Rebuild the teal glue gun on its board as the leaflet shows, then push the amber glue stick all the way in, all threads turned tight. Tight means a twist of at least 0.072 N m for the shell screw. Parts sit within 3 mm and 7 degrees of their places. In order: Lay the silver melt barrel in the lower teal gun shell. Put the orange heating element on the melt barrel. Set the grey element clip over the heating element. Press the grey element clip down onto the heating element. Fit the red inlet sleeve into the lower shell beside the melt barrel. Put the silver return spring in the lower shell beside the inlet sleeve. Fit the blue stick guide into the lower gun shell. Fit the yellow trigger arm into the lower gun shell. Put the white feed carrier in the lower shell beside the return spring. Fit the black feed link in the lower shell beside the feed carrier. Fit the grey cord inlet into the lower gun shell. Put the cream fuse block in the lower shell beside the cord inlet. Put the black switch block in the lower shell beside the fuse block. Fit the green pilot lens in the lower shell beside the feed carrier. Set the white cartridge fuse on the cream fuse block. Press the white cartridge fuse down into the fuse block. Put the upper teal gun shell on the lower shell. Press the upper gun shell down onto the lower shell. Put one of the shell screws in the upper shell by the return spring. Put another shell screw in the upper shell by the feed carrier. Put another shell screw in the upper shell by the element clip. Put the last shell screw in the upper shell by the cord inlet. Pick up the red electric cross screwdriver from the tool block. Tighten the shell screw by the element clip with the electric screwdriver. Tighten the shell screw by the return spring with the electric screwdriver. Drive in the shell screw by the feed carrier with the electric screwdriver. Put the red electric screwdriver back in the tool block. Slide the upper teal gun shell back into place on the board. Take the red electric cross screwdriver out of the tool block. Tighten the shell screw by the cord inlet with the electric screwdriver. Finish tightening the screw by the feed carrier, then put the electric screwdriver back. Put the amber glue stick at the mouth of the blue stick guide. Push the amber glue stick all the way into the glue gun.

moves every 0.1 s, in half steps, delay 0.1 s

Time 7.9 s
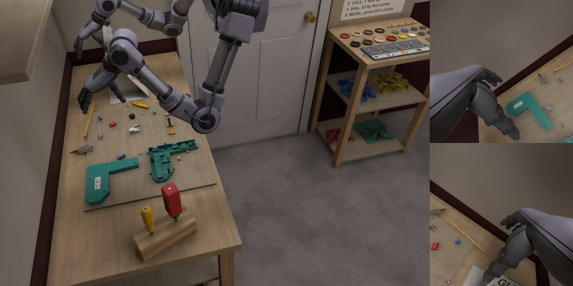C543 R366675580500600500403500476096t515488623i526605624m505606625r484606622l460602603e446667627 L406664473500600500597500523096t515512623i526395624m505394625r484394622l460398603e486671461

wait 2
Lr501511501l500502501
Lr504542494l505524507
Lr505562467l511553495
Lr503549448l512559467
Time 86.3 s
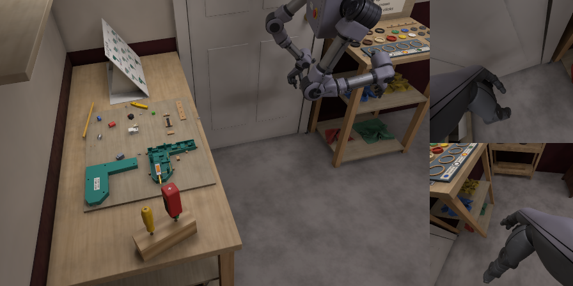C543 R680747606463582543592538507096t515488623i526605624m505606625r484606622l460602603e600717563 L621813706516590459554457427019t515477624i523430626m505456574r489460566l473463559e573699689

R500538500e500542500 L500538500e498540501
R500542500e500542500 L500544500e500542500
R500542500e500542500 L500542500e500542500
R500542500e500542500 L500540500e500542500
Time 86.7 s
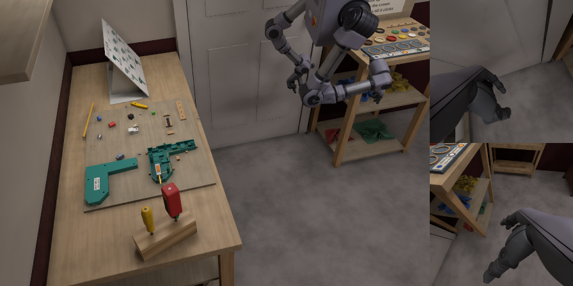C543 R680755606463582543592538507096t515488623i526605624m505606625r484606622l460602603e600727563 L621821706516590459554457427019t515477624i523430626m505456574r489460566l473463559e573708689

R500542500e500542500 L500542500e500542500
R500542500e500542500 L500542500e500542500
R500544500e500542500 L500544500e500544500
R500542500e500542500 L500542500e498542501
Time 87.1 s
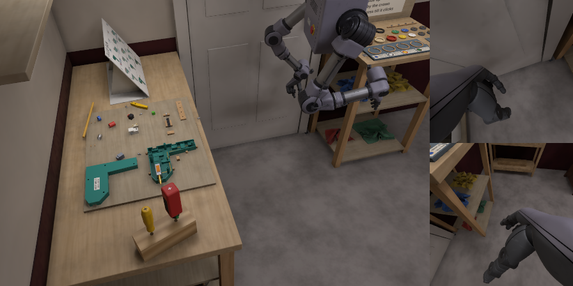C543 R680765606463582543592538507096t515488623i526605624m505606625r484606622l460602603e600736563 L621830706516590459554457427019t515477624i523430626m505456574r489460566l473463559e573717689

R500540500e500542500 L500540500e500542500
R500542500e500542500 L500542500e500542500
R500542500e500542500 L500544500e500542500
R500540500e500542500 L500542500e500542500
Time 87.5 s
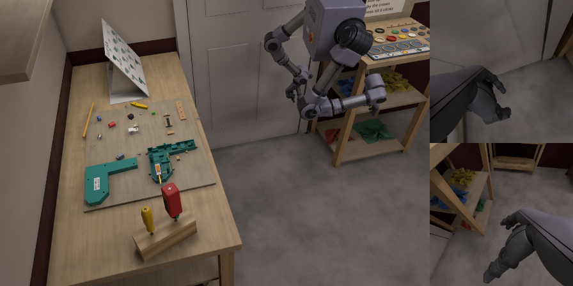C543 R681774606463582543592538507096t515488623i526605624m505606625r484606622l460602603e600745563 L621840706516590459554457427019t515477624i523430626m505456574r489460566l473463559e573726689

R500542500e500542500 L500540500e498542501
R500542500e500542500 L500540500e500540500
R500544500e500542500 L500542500e500542500
R500540500e500542500 L500542500e500542500
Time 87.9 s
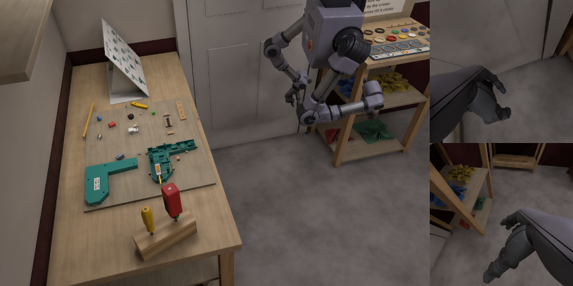C543 R680783606463582543592538507096t515488623i526605624m505606625r484606622l460602603e600754563 L621849706516590459554457427019t515477624i523430626m505456574r489460566l473463559e573735689

R500540500e500542500 L500542500e500542500
R500542500e500542500 L500542500e500542500
R500542500e500542500 L500540500e500542500
R500542500e500544500 L500540500e498542501
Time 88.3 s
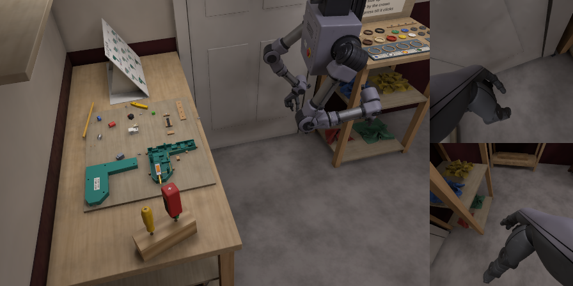C543 R680792606463582543592538507096t515488623i526605624m505606625r484606622l460602603e600763563 L621858706516590459554457427019t515477624i523430626m505456574r489460566l473463559e573744689

R500536500e503544500 L500536500e497538502
R500530500e504542499 L500530500e495534503
R500522500e503532500 L500524500e497526502
R500516500e502518499 L500516500e498518501
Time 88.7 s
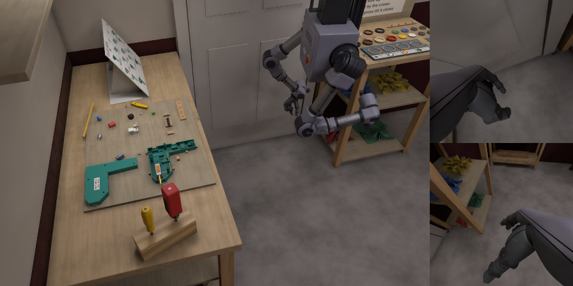C543 R680800606463582543592538507096t515488623i526605624m505606625r484606622l460602603e600773563 L621866706516590459554457427019t515477624i523430626m505456574r489460566l473463559e572753689

R500512500e500510500 L500512500e500510500
hold
hold
hold
